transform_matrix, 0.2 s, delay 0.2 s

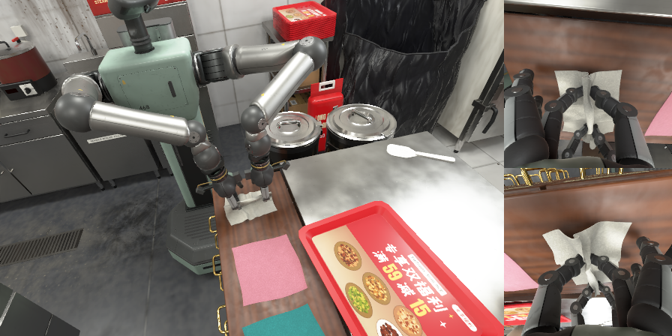R 455 205 15, 1 24 -97, -100 2 -1, 0, tips 0 -11 146, 23 78 145, 0 6 148, -23 78 145. L 446 301 14, 0 0 -100, 100 -1 0, 0, tips 0 10 145, 23 -85 142, 0 -7 147, -23 -81 144. Camera 1073 215 729, -74 7 -67, 19 98 -11
right matrix: -0.018 -1.000 0.011 0.455 -0.970 0.020 0.243 0.205 -0.243 -0.007 -0.970 0.015; gripper: 0.000; thumb: 0.000 -0.011 0.146; index: 0.023 0.078 0.145; middle: 0.000 0.006 0.148; ring: -0.023 0.078 0.145
left matrix: 0.008 1.000 -0.002 0.446 1.000 -0.008 0.001 0.301 0.001 -0.002 -1.000 0.014; gripper: 0.000; thumb: 0.000 0.010 0.145; index: 0.023 -0.085 0.142; middle: 0.000 -0.007 0.147; ring: -0.023 -0.081 0.144

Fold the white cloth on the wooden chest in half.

right matrix: -0.019 -1.000 0.011 0.466 -0.970 0.021 0.243 0.191 -0.243 -0.006 -0.970 0.050; thumb: 0.000 -0.004 0.143; index: 0.023 0.086 0.140; middle: 0.000 -0.004 0.144; ring: -0.023 0.086 0.141
left matrix: 0.009 1.000 -0.001 0.459 1.000 -0.009 0.002 0.293 0.002 -0.001 -1.000 0.050; thumb: 0.000 0.000 0.142; index: 0.023 -0.078 0.145; middle: 0.000 0.008 0.141; ring: -0.023 -0.079 0.145
